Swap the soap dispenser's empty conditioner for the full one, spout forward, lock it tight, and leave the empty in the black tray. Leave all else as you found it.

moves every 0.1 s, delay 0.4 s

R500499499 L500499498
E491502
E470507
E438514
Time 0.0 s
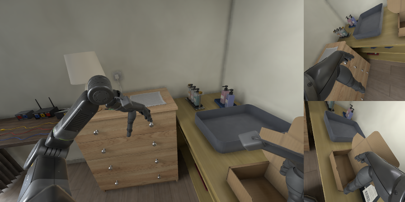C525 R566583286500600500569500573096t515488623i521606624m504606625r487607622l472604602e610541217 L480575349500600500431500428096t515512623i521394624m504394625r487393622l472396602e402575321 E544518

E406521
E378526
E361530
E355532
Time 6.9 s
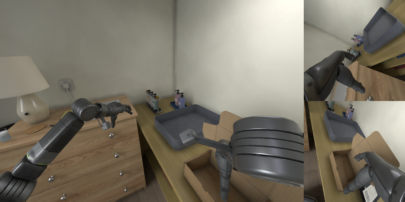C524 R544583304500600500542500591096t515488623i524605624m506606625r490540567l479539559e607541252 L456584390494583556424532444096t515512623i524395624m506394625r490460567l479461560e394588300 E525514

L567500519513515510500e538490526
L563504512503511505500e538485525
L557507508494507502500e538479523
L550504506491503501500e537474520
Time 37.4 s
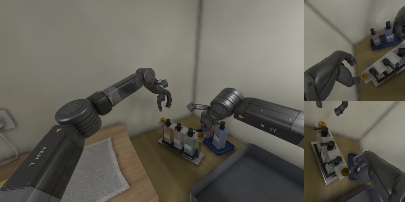C524 R556592359500600501515499599000t511549617i521544617m507555622r489543556l478542551e592548265 L513576396500600500426500432042t515482624i523425626m506425625r490460566l479461560e444545324 E525514

Rt501499503i500500502
Rt501503501i500496501m500496501
R500495498t501492500i500506500m500505500 L500499498
R500487498t500486500i500512500m500512500 L498500497500501500500
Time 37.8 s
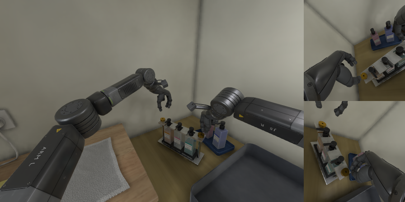C524 R556591359500600500515500599000t514540624i524555625m506556625r490540564l479539558e592548265 L512576396500600500426500432042t515482624i523425626m506425625r490460566l479461560e443545324 E525514

R497480497t500481500i500520500m500517500 L496501496500502500500
R490476494500501500500t500482500i500517500m500516500 L494502496500502500500
R486478492 L494502496
R487482492500501500500 L496501496500501500500
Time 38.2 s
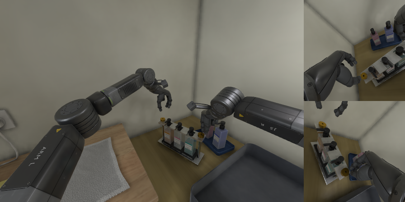C524 R556589359500600500515500599007t515536624i524558626m507559625r490540566l479539560e592547265 L512577396500600500426500433042t515482624i523425626m506425625r490460566l479461560e443545323 E525514

R492490494t500498500 L498500497500501500500
R497495497i500501500
hold
hold
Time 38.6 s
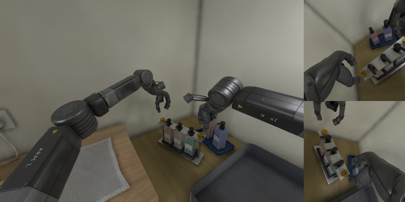C524 R552582357500600500516500599040t515520625i524574626m507574625r490540566l479539560e590543265 L510578395500600500425500434042t515482624i523425626m506425625r490460566l479461560e440546324 E525514

hold
hold
hold
hold
R501502499500503500500 L500502499500504500500
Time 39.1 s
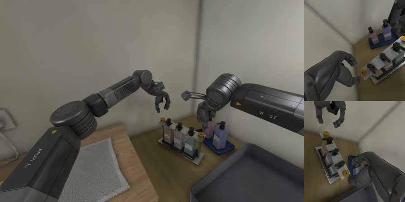C524 R551580357500600500516500599042t515518625i524575626m507575625r490540566l479539560e589542265 L510578394500600500424499435042t515482624i523425626m506425625r490460566l479461560e440546324 E525514

R501505499500507500500 L500507499501508500500
R501509499500511500500 L500512499500511500500
R501512499500514500500 L500515499500514500500
R501513500500515500500 L501515499500516500500
R501513499500514500500 L500516499500516500500
R501514499500512500500 L500516499500512500500
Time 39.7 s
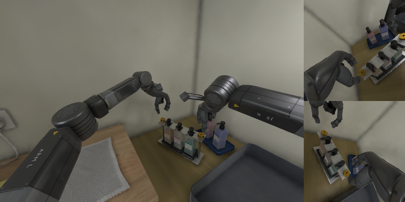C524 R551582357500600500525500597042t515518625i524575626m507575625r490540566l479539560e588542266 L509581395500600500418500443042t515482624i523425626m506425625r490460566l479461560e440548324 E525514

R501515499500509500500 L500516498501508500500
R500514499 L501514498501505500500
R500512498 L500512498
R501507498 L500507498
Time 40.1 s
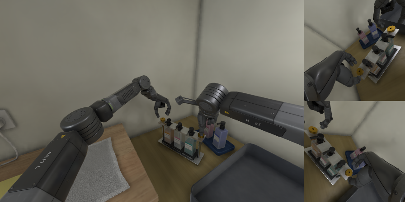C524 R551588357500600500543500590042t515518625i524575626m507575625r490540566l479539560e586543268 L509588395500600500408500460042t515482624i523425626m506425625r490460566l479461560e443552325 E525514

hold
hold
hold
Rt500506500i500494500m500495500 Lt500494500i500507499m500505500
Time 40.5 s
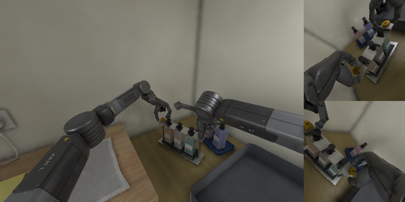C524 R551594357500600500548500588042t515518625i524575626m507575625r490540566l479539560e584545269 L509594395500600500406500466042t515482624i523425626m506425625r490460566l479461560e444556325 E525514

hold
Ri500494500m500495500 Lm500505500
Rt500505500i500494500m500495500 Lt500496500i500504500m500505500
Rt500504500i500494500m500495500 Lt500496500i500504500m500505500
Rt500505500i500494500m500495500 Lt500496500m500505500
Rt500499500i500494500m500495500 Lt500496500i500502500m500505500
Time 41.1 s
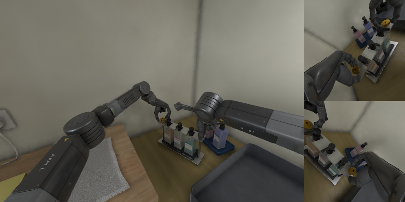C524 R551594357500600500548500588032t515523625i524570626m507571625r490540566l479539560e585546269 L509594395500600500406500465032t515477624i523431625m506429625r490460566l479461560e443557325 E525514

Ri500498500m500495500 Lt500495500i500499500m500505500
Rt500503499i500497499m500499499 Lt500493498i500504499m500503499l500500499
Rt501519495i498492497m499494497r500500499l500500499 Lt502478493i499511497m500509496r500500497l501500498
Rt503533489i497485495m499488494r500500497l500500497 Lt503472489i498514496m500512494l501500497
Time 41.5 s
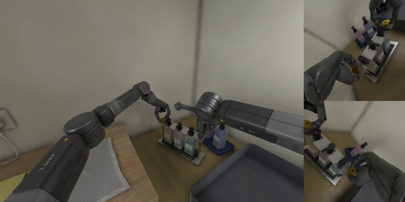C524 R551594357500600500548500588024t515526625i524564626m507565626r490540566l479539560e585546269 L509594395500600500406500465024t515473625i523434625m506434625r490460566l479461560e443557325 E525514

Rt505541482i496480492m499482491l501500497 Lt503474490r500500497
Ri497479492r500500497 Lt503473490i498514496m499514494r500500497l501500497
Rt504538482m499482491r500500497l501501497 Lt503473489i498515495r500500497
R501498499 Lt503472489l501500498
Rr500500497 Lt503471489i498516495m500514494r500500497l500500498
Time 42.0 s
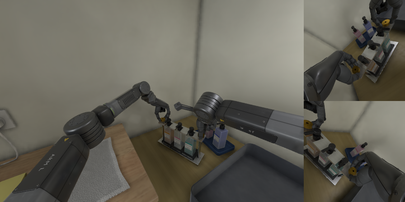C524 R551594357500600500548500588021t515527624i524563626m506563625r490540565l479539559e585546269 L509594395500600500406500465020t515471624i524435625m506436625r490460564l479461558e443557325 E525514

R501498499500498500500r499500497l500500498 L501498498500498500500t504470488l500500498
R501498499500495500500 L501498498500494500500m500515493r500499497l500500498
R501498499501491500500r500501498l500500498 L501498498500490500500t504469487i498516494l500499498
R501498499501486500500 L501498498500487500500t505467486i497517494m500516493e492494499
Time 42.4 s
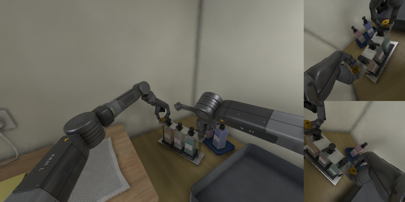C524 R551594357500600500548500588019t516529624i525562626m506563625r491540561l479540555e585546269 L509594395500600500406500465019t515470624i523435625m505436625r490460561l479461555e443557325 E525514

R501498499500484500500 L501498498500484500500t505466485r499499499
R501498499500483500500t503537483r499501499l500501499 L501498498500483500500t506463482i497518493m499518491l500499499
R501498499500483501500 L501498498500483500500r500499499
R502498499500483501500 L500498499500484500500t507463483r500499499l500499499
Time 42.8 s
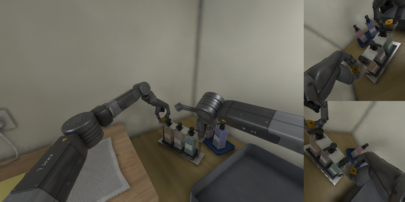C524 R551594357500600500542500591018t516529624i525562626m505563625r490540558l479540553e586546268 L510594395500600500409500458019t514470624i524436625m506436625r490460558l479461553e441557325 E525514

R501498499500483500500t502537483r500501499l500501499 L500498499501483500500t508464483i496519493l500499499
R501498499501483500500 L501498499501483500500
R501498499501483500500 L501498499500484500500
R502498499500484500500 L501498499500485500500
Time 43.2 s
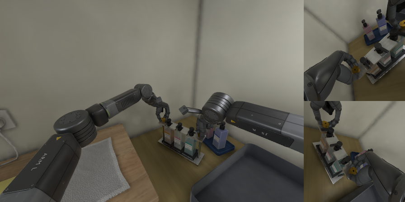C524 R551594357500600500516500599018t516529624i525562626m505563625r490541557l478541552e592549266 L510594395500600500423500436018t513470624i525436625m505436625r490458557l478459551e437553324 E525514

R502498499500487500500 L501498499500487500500m501516493r500499499e504491499
R501498499500491500500 L501498498500490501500
R501498499500494500500 L501498498500494501500
hold
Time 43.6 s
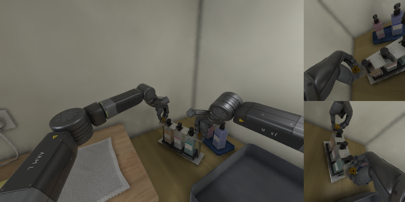C524 R551594357500600500492500600018t516529624i525562626m505563625r490542556l478542551e594551265 L510594395500600500440500420019t515470624i523436625m504438624r490458556l478458551e436551324 E525514

hold
hold
R502498499500507500500t500520493i498489496m500491496 L501498499500507500500t502480494i499510497m500509497
R502498499500513500500t500501500i500499500m500499500 L501498498500513500500t500501500i500501500m500501500
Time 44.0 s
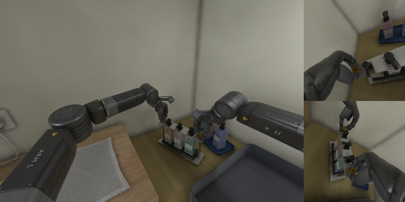C524 R551594357500600500481500598018t516529624i525562626m505563625r490542556l478542551e595552265 L509594395500600500450500413019t516470624i523435625m506437625r490457556l478458551e436549324 E525514

R501498499501516500500t500499500i500501500m500501500 L501499498500516500500i500499500m500499500
R501498499501516500500t501499500i500502500m500501500 L501499498500516500500t499501500i500498500m500498500
R501499498500516500500t501499500i500503500m500502500 L500499498500516500500t500501500i500498500m500498500
R501499496500515500500i500503500m500503500 L500499500500515500500t500502500i500497500m500498500
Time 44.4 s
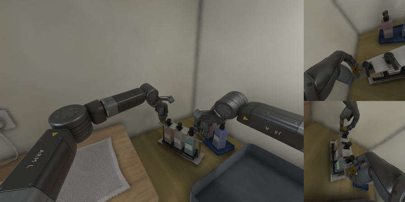C524 R551594357500600500483500599019t516529624i525562626m505563625r490542556l478542551e595552265 L509594395499600500448500415019t516470624i523435625m506437625r490457556l478458550e436549324 E525514

R506499488500510500500t500494499i499510499m500508500r500500503l500499503 L502499511500509500500t500508499i500492500m500492499r500501504l500501503
R508499480t500491500i498514499m500512500r500499504 L507498518t499513499i500490500m500487499
R494499486t499492500i498512498m501511500r500497505l501498506 L516498502t498510499i500493500m501491500r500502507l501502506
R477499499i496504498r500499506 L521498479t499505499r500501504l501501503
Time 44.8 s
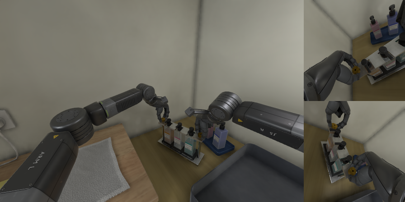C524 R551594357500600500506500600024t516525625i525564626m505565625r490542556l478542551e593549265 L510594395500600500429500429025t516473625i523433626m506434626r490457556l478458550e436552324 E525514

R480499518i497498499l500500503 L501498468t503499500r500500502e473495497
R497499531i499496501r500501503l500500502 L476498473t504494500r500500502l500500502e459495494
R522499522t500501500i501495501m500498500r500500502l500500502 L464499496t501495501
R533499502t500501500m500497500 L472499518t500495501
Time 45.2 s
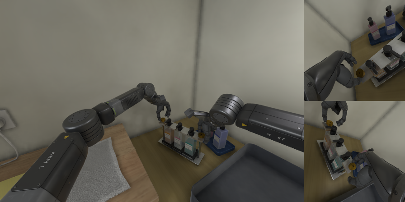C524 R552594353500600501515499599046t516518624i525582625m505576625r490541560l478540554e595548263 L512594399499600500424499435050t512488624i523424626m506424625r490459560l478460554e444554325 E525514

R526499479 L497500528m499507499r500500502l500500502
R504499466t495507499r500500501 L522500524i499507499m499505499
R476499474 L534499500m500501500r500500502
R466498495t500501500 L526498478i500501500
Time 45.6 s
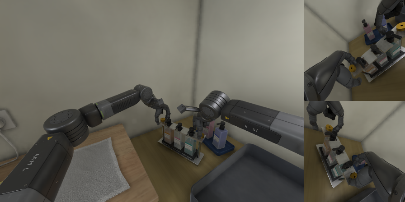C524 R552594362500600500515500599051t519512625i523578625m506579625r490541565l478539559e590549267 L507594392501600501424501436052t515485624i524420626m507417626r490459564l478460557e432553324 E525514

R476499518i500495500 L501497469t505495500r500501501e475494497
R497499531t501499500i500496500 L478498473t506492500e459495493
R523499522 L466499496t502498500
R534499502 L474499518
